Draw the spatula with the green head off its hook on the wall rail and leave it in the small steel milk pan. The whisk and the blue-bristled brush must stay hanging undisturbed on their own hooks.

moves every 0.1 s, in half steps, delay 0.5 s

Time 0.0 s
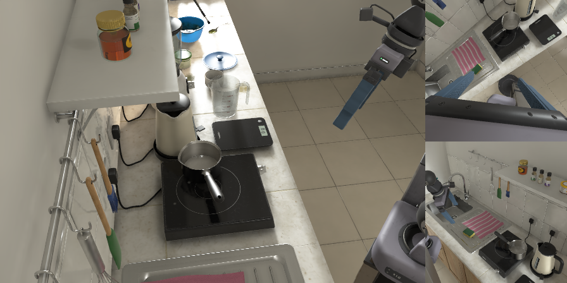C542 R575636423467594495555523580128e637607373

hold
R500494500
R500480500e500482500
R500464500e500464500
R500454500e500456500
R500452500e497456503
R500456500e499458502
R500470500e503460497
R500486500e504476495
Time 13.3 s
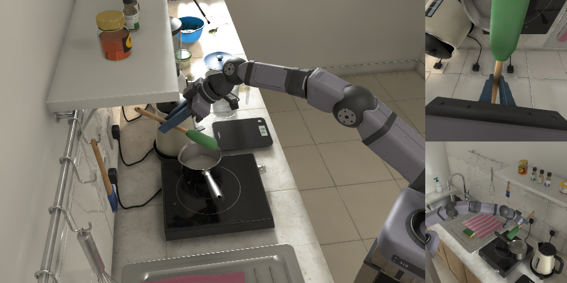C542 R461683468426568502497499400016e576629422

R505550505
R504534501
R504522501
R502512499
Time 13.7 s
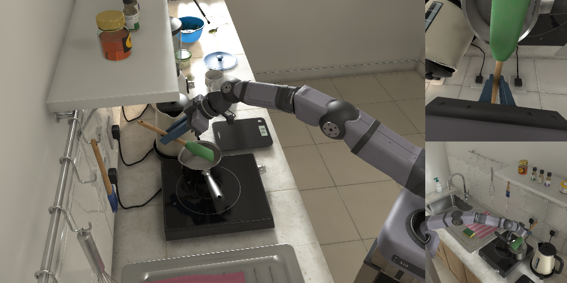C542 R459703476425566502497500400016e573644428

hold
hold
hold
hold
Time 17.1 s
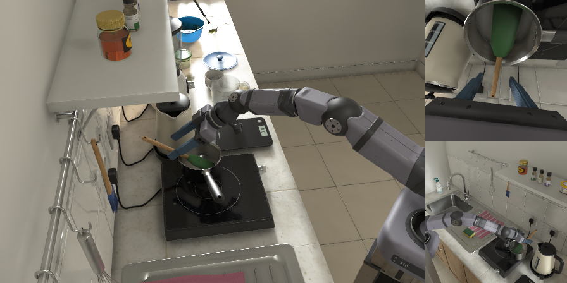C542 R466710478426567503496500400090e575643430

R510474501499500496500
hold
hold
hold
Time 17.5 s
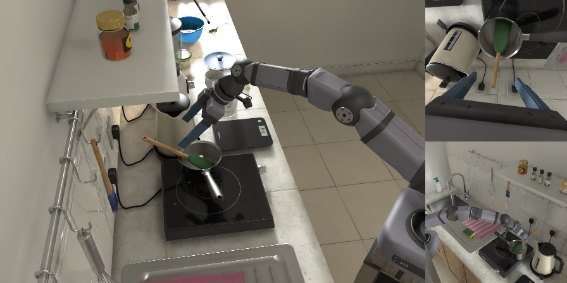C542 R477694477439579502497500400124e578633427

hold
hold
hold
hold
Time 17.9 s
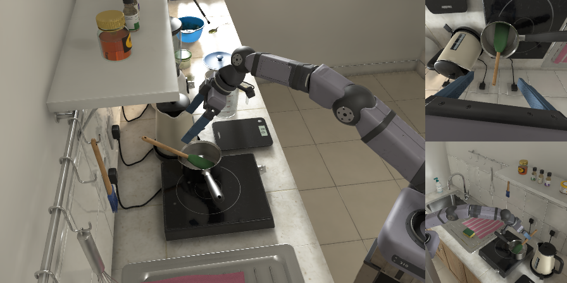C542 R479689477442582502496500400128e578632427

hold
hold
hold
hold
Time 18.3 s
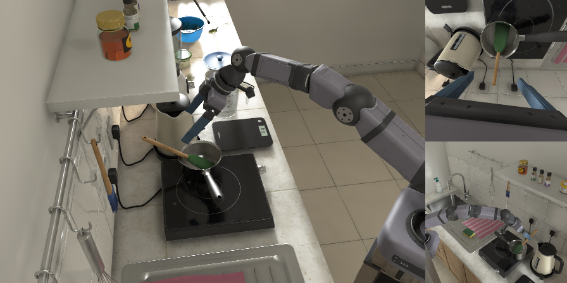C542 R479689477442582502496500400128e578632427

hold
hold
hold
hold
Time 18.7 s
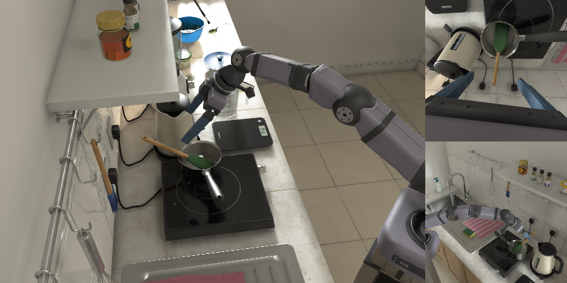C542 R479689477442582502496500400128e578632427

done
